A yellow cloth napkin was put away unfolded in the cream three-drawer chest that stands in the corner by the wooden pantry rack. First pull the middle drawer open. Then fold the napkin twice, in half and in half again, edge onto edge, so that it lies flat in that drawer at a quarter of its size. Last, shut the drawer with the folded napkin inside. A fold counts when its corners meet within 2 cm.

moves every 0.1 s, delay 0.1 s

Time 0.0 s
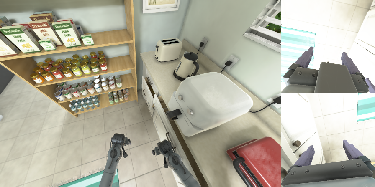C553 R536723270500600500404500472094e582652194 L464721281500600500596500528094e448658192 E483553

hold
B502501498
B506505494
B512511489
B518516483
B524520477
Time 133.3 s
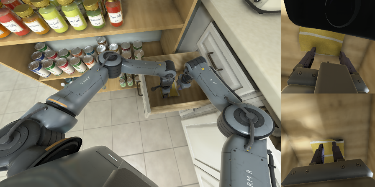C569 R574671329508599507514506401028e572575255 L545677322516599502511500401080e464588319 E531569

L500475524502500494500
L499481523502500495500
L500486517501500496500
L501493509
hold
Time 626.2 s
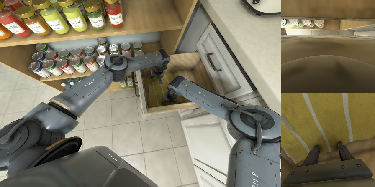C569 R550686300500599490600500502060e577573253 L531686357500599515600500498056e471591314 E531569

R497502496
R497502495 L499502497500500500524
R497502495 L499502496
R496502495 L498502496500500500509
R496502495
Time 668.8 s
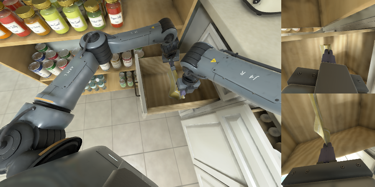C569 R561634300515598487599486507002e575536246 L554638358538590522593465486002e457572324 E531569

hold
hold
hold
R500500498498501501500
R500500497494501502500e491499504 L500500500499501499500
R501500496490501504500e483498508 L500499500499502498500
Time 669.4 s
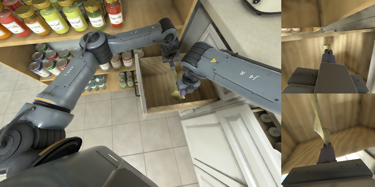C569 R561634300514598485599487507002e573536247 L554638358538590522592465486002e457572324 E531569

R501500495488501506500e482503511 L499499500499503497500
R500500495490501505500e485504509 L499500500499502497500
R500500497493501503500e487503507 L500501500499501498500
R500499498
hold
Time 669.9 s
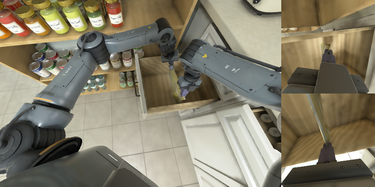C569 R561634298506595468600496507002e566537251 L554638358542589518590460483002e454573325 E531569

hold
hold
hold
hold
hold
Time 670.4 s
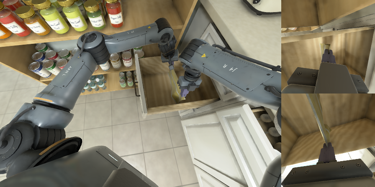C569 R561634298506595468600496507002e566537251 L554638358542589518590460483002e454573325 E531569

hold
hold
hold
hold
hold
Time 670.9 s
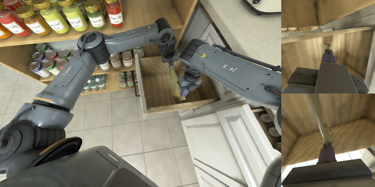C569 R561634298506595468600496507002e566537251 L554638358543589518590460483002e454573325 E531569

R502503499 L501503501
R505506500500500499500 L504506501500500499500
R509511500500499498500 L508511501500500497500
R511515500501499497500 L510515502501499496500
R513519500501499496500 L513519502501498496500
R516520500501499496500 L515521501501499495500
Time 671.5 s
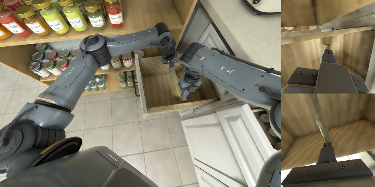C569 R566640298511594469599491508002e567541252 L558645358547587519588456484002e456578324 E531569

R516520501501499496500 L514520502501499495500
R513517501501499496500 L511517502501499496500
R509512500501499497500 L508512502501499497500
R506507500501499498500 L505508501501499498500
L503504501
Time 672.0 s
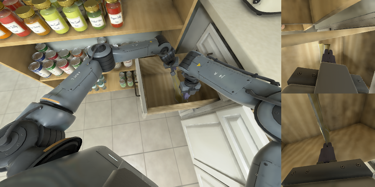C569 R571648299517594471599486510002e567545253 L564652359552583520586451485002e458584322 E531569

R501502499
hold
hold
R500500500
hold
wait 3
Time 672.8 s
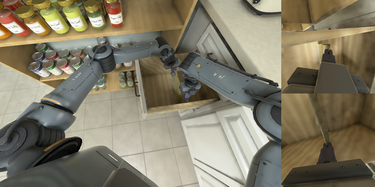C569 R572648299517594471598485510002e567545254 L564653359552583520585450485002e458584322 E531569

hold
R501502499 L500502501500500499500
R505505500500500498500 L505505502501500498500
R522509503501499492500 L522509504502500494500
R534512504501498488500 L533512505502500491500
R510520500500500497500 L510519501500500498500e509508494
R474528496499501509500e508521502 L475526497499499508500e493502503
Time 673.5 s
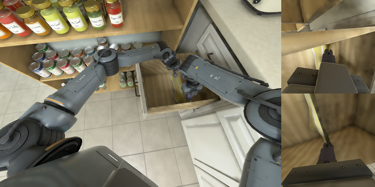C569 R581653300527592472596475511002e566550256 L573658360559578521581444484002e463589319 E531569

R455531494499502515500e510524501 L456529496498499513500
R453530493498503515500 L455528495498499514500
R465523494498502512500 L467520495498499511500
R477516496499502509500 L478513497498500508500
R488508498 L489507499499500505500
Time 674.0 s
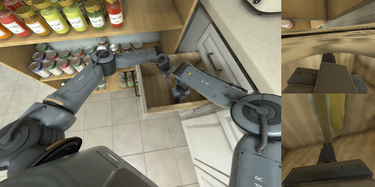C569 R560668297504595469600498508002e569561256 L554671357541589519591461486002e457590321 E531569

L496503500
R500501500500500501500
hold
hold
hold
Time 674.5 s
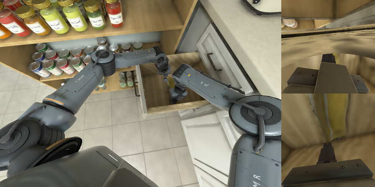C569 R559669297501595469600501508002e569562256 L552672357539590519592463487002e457590321 E531569

hold
hold
R501496500 L501496501
R502492500500500499500 L502492501501499499500
R504486500 L504487502502499499500
R505480500500500499500 L504482502502499499500
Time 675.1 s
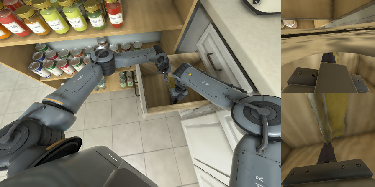C569 R560664297502595469600500508002e570559256 L553668357540590520592463487002e457589322 E531569

R507476501500499498500 L505478502502498498500
R507476501 L505477502502498498500
R506476500500500499500 L505477502502498498500e499488503
R507475500500500498500 L506477502503498498500e499486503
R507475500 L507476503503498497500e499491502
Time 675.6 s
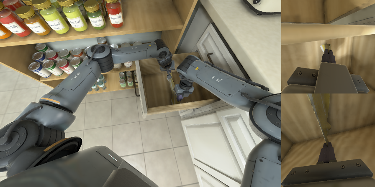C569 R564650298506595470600496508002e571550253 L556655358543587525590459488002e456583323 E531569

R506475500499499499500 L506476503502497497500e499496501
R506475500499499499500 L506476504502497498500e500499500
R506476499499499498500 L506476504503497498500
R506476499e493482497 L507476503503497497500
R505478499498499499500e489481498 L506478504503497497500e501496501
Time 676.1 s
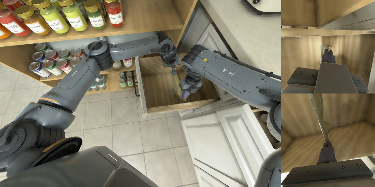C569 R566638298508595469599494510002e569540251 L560643359546584530589455491002e456581324 E531569

R504484500e490486499 L503484504502497498500e501501500
R503490500 L501491503e502503499
L501496502
R501499498
hold
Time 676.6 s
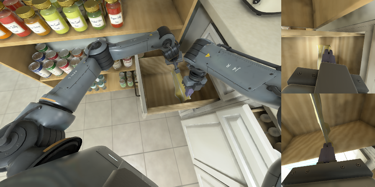C569 R568633298509594468599494511002e566537251 L561638359547583532588453492002e456581323 E531569

hold
hold
hold
hold
hold
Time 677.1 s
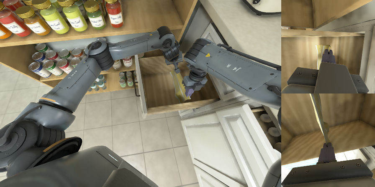C569 R568633298509594468599494511002e566536251 L561638359547583532588453492002e456581323 E531569

hold
hold
hold
hold
hold
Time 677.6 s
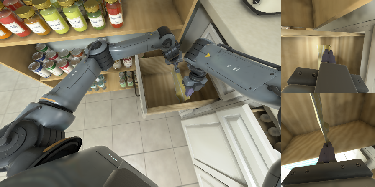C569 R568633298509594468599494511002e566536251 L561638359547583532588453492002e456581323 E531569

hold
hold
hold
hold
hold
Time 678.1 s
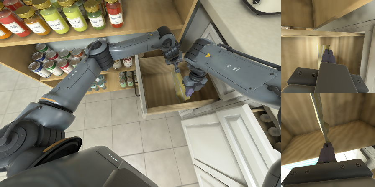C569 R568633298509594468599494511002e566536251 L561638359547583532588453492002e456581323 E531569

hold
R500503499500500499500 L499503503
R500507500 L499507504
R500512501501500500500 L499512505
R501516501 L500516505501499499500
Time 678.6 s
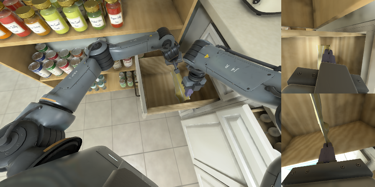C569 R568637299510595470599493511002e567538251 L561641360547583532588453492002e456582323 E531569

R501518501501500500500 L500519505
R500518501501500499500 L499518505501500499500
R500514501501500499500 L499513505
R500510500 L499509504
L500505504
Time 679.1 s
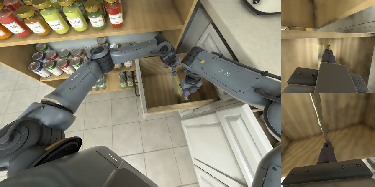C569 R568643300511595471599492511002e568542252 L561648361548582532587452492002e455587322 E531569

R501502499
hold
hold
hold
hold
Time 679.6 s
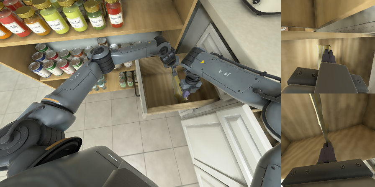C569 R568644300511595472599492511002e568543252 L562648361548582532587452492002e455587322 E531569

hold
hold
hold
hold
R501504498500500500500 L500504503501499500500
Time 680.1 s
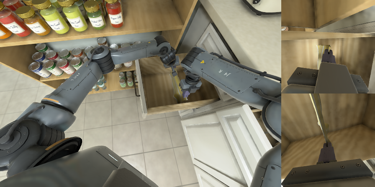C569 R568644300511595472599492511002e568543252 L562648361548582532587452492002e455587322 E531569

R506508499500500498500 L504508503501499499500
R525510502500499492500 L522510505502500493500
R537512504501498487500 L535512508503501489500
R512520500500499496500 L511521504502500497500
R478529495499501507500 L476529499500498508500e493505501
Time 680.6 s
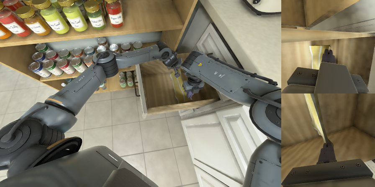C569 R577650301520594473598483512002e566547254 L570655362555577532583445490002e459592320 E531569

R458535492498502513500 L457532497498498513500e488502504
R454534493498502515500e511530501 L455531497497498514500e489503503
R463528493498502513500 L464526498498498512500e492505501
R474522494498502510500 L475520498499498509500e496503500
R486513496 L486512500
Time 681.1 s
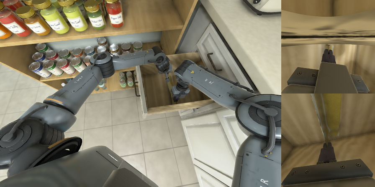C569 R557666299498595470599505509002e570560256 L551669359536588530593463494002e454594321 E531569

R495505498 L494505502500499502500
hold
R500501499
hold
hold
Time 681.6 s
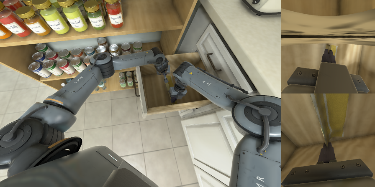C569 R556667299496595470599506509002e570561256 L549671359535589530593465495002e454594321 E531569

L499500502
L499500502
R498503498500500501500 L498502502501500501500
R496506498499500502500 L496504501
R492511497499501503500 L493508501500499502500
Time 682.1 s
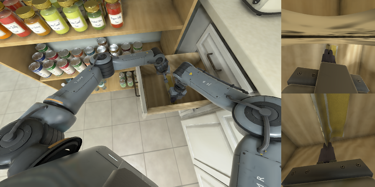C569 R555668298495595469599508509002e570562256 L549671359534589530594466495002e454594321 E531569

R488515497499501504500 L490511501500499503500
R487518496499501505500 L489513500500499504500
R486519496499501505500 L489513500500499504500
R487519497499500504500 L490512500500499503500
R488517497499500504500 L490511501500499503500
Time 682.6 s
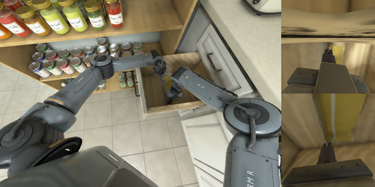C569 R548676297487594469599516507002e569569256 L544677358529591529596471496002e453596320 E531569

R491513498 L492509501
R495508498499500502500 L495505501
R497505498 L498503501501500501500
hold
hold
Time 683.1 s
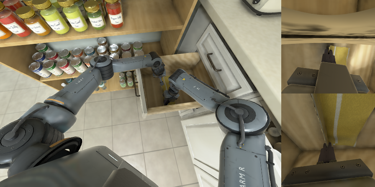C569 R546680297484593468598519507002e568572257 L542680358527592529596473496002e453598320 E531569

hold
R499503499500500500528 L499500502500500500528
hold
R498503499500500501500 L498500502
L498500500500500501500
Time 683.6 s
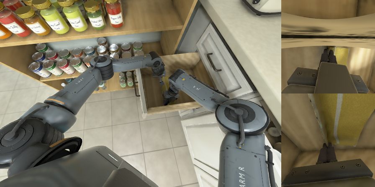C569 R545681297484593468598519507019e568573257 L541680359527592529596473496022e452597320 E531569

R499502500 L498500499500500501500
R498502500500501501500 L498500499500500501500
R493502499500501502500 L494501499500499503500
R489502499501501502500 L490502499499499504500
R485503499501502503500 L485503498499500505500
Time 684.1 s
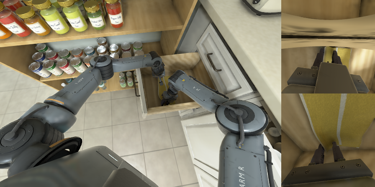C569 R542682296481593469597522505030e569574256 L537681358522593529598478497030e453597320 E531569

R482503498501503504500 L481503498499499507500
R482498498502503504500 L481498497498499507500
R487490499502503502500 L486490497497500505500e500490504
R493481501502503500500 L492480497497500503500
R497475502502503499500 L496474497497500502500
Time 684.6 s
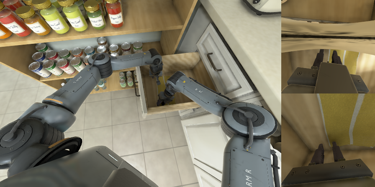C569 R535678296475593473597526501030e574572254 L530676357513596526599487499030e451593322 E531569

R500478501502502498500 L499477498
R500485500 L500485498498500501500
R500493500 L500493498
R500498500500500500500
hold
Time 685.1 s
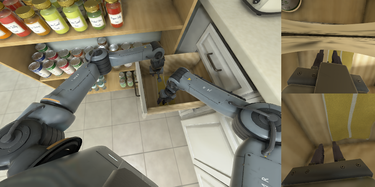C569 R535671296477594475597524500030e576567253 L530669356512597523599488499030e452590323 E531569

hold
R502501501500503499500 L500500499500502500500
R505501503500506498500 L501501498500505501500
R509501506500510497500 L502501495499510502500
R512501508499514495500 L503501493499514502500
R514501509499516494500 L503501492499516502500
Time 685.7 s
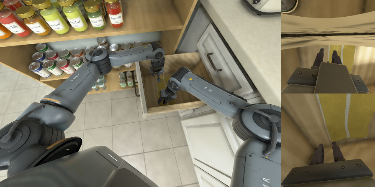C569 R538671298478595477597520488030e577568252 L530669354513597521599490488030e452590323 E531569

R513500510500517494540 L502500492499517503540
R514500509500517494540 L503500492499517503540
R515501509500517494540 L504501492499517503540
R514501509499517494540 L503501491499516503540
R514501509499517494532 L502501491499516503536e504494500
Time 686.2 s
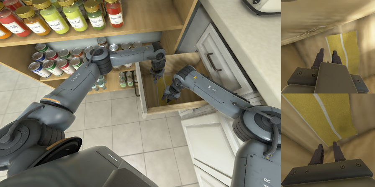C569 R546671304483597483588508454054e579570252 L532670349513598514589495454050e453589323 E531569

R514501510500517494500 L502501492499517503500
R515501510500517494500 L503501492499517503500
R514502509500517495500 L503502491499517502500
R512503510500517495500 L502503490499517502500
R510504512500517496500 L502504488500517502500
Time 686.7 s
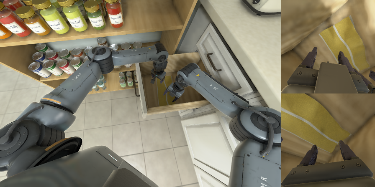C569 R554672308488598487571500429072e578573252 L533671345512599509572498430072e456587322 E531569

R507505514501517498500 L503506487500518501500
R507506515501517498500 L503507486500518501500
R507507515501517498500 L503508486500518501500
R507507515501517498500 L503507486500518500500
R507506515501517498500 L502507486500518500500
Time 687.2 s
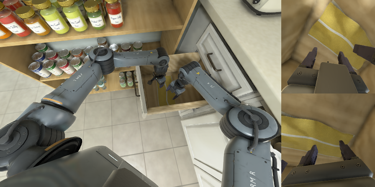C569 R558675316489599492544498410072e573578254 L535674338512599505543499410072e457588322 E531569

R506506515502517498500 L502508486500518501500
R507506515502517498500 L503508486500518501500
R507507514501517499500 L504507486500517500500e504499499
R506506513501515499500 L502506488500515500500e504497500
R504504510501511499500 L501504491500512501500
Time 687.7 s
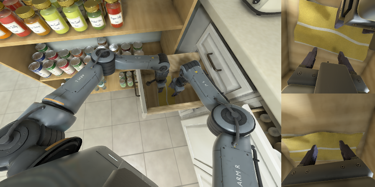C569 R562679325490599498510499400072e565583257 L536679329512599501508500400072e458588321 E531569

R503503507501507499500 L501503494500508501500
R502501504501504499500
L500501499
R500500500 L500500500500500500500
L500500500
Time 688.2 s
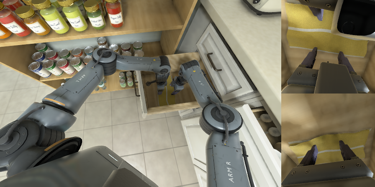C569 R563680327491600500502500400072e563584257 L536679327512599500501500400072e459587321 E531569

hold
R500502501 L501502500
R500504501 L501504499
R500508501 L502508498500501501500
R500511500500501500500 L503510499
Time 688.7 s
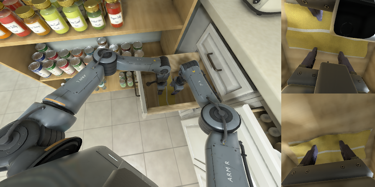C569 R563681327491600500502500400072e561586258 L537681327511599500501500400072e461588320 E531569

R500511500 L503511499500500501500
R501510501 L501510499
R500508501 L500508500
R499505501 L500505500
L500503500
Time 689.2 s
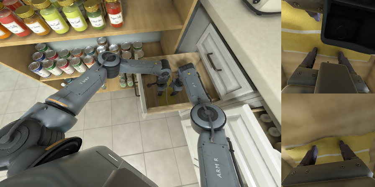C569 R563685328491600500501500400072e555590259 L538686327510599500500500400072e463591319 E531569

R499505499500500500490 L499503499500500500490
hold
hold
L499503499
hold
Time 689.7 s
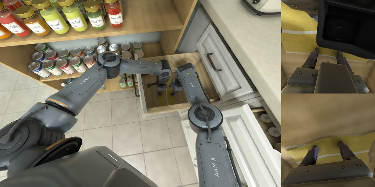C569 R563685328492600500501500400062e555590259 L538686327510599500500500400062e463591318 E531569

hold
R499505498500500501490 L499503499499500500490
R499504498 L499502499
R498504497500500501490 L498502499500500500490
R498505497 L499503499
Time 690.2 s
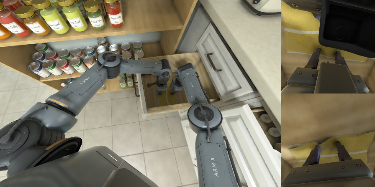C569 R563685328491600500501500400043e555590259 L538685327510599499500499400042e463591318 E531569

R499505498500500500490 L499503499500500500490
R499504498500499500490
R498504497500499501490 L498502499500500500490
R498505498500500501490 L498503499500500500490
R499504498500500500490 L499502498500500500490
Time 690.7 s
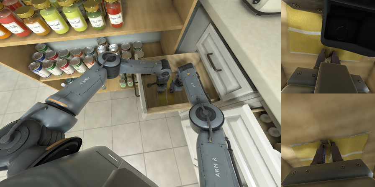C569 R563685328491600500502500400023e555590259 L538685327510599500500500400022e463591319 E531569

R498503498500500500490 L498501498500500500490
R499503498500500501493 L498501499500500500494
R499503498500500501493 L499501499500500500494
R499502498 L499500499500500500495
R499501498 L499499499
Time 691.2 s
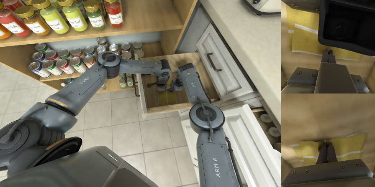C569 R563685328491600500502501400005e556589258 L538685327511599500500500400002e463591319 E531569

hold
R500502499499500500495 L499500500
Re498499500
Re505497498 L499501500
Re502500499
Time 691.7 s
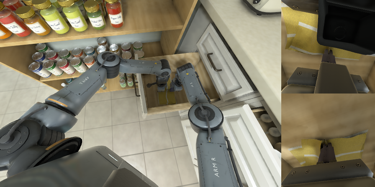C569 R563685328491600500502500400002e556589259 L538685327511599500500500400002e462591319 E531569

hold
hold
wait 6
R500500499 L499499500
R500498499 L499497500
R501495499 L499493500
